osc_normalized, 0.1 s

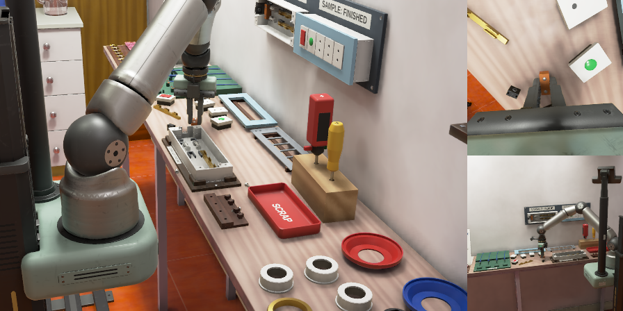R 354 485 29, 0 0 -100, 92 -38 0, 15. Base. Camera -50 -1048 619, 29 87 -40, 95 -31 3

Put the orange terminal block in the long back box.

[-0.019, -0.057, 0.061, -0.004, 0.015, -0.136, 0.89, 0.000, 0.000, 0.000]
